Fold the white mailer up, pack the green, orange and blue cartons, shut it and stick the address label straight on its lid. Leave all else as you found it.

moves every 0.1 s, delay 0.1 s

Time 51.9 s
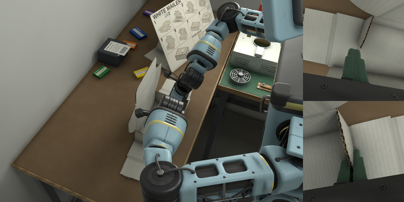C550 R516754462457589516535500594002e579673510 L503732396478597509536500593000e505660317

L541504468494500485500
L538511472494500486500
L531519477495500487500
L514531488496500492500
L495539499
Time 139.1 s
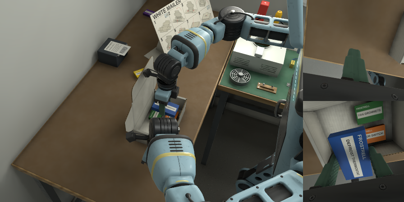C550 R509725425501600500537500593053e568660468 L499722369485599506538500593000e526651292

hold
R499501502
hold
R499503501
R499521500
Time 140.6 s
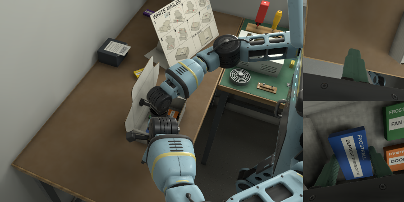C550 R506753421500600500536500593053e568675459 L499722369485599506538500593000e526650292

hold
R500499501
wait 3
R500500500500500500510
hold
hold
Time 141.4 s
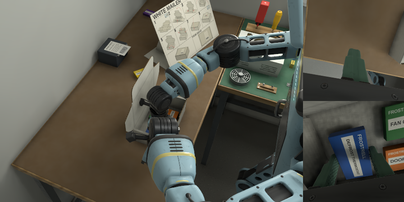C550 R506753421500600500536500593062e568675459 L499722369485599506538500593000e526650292

hold
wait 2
R501479500
R501457500
R500445501
R502446502500500500460e498469513
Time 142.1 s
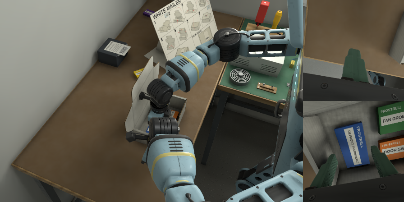C550 R506738421499600500536500593063e568668464 L499722369484599506538500593000e526650292

R504444511501500502460e502465522
R506443521502500504460e507465531
R508443527502500504460e511467533
R509444527502500504473e513467530 L502500505501500500500
R508442526502500505500e515467527 L508502526505500497500
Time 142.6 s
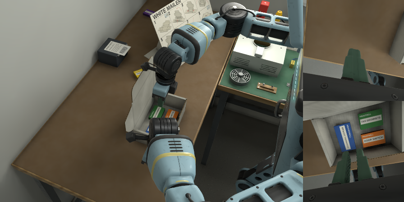C550 R509708432493600503537500593000e572649479 L499722369485599507538500593000e526651292

R505443526502500505500e515469522 L515505549509500494500
R494445524501500503500e509472508 L519506561511500494500
R481449521501500501500 L519507560511500494500
R470465517 L514515545508500495500
R464483514 L509523529506500497500
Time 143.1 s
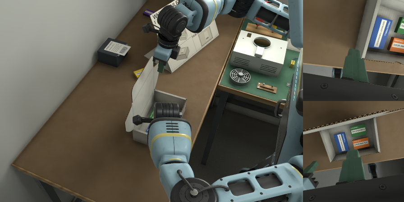C550 R503681444487599505537500593000e575636481 L507726397495597523537481591000e520656309

R464494513500500500500 L506527519504500498500
R478502508 L503524511503500499500
R493510503 L501519504
R499513501 L501510500
R500512500
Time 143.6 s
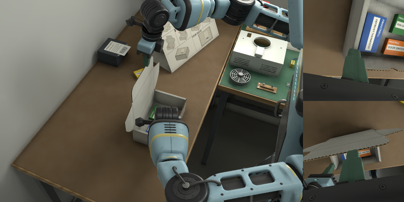C550 R493681447488599505537500593000e571637472 L509736402496596528536476590000e519662313

R499508500
hold
hold
R500502500
R506503498
R513504495e506498515
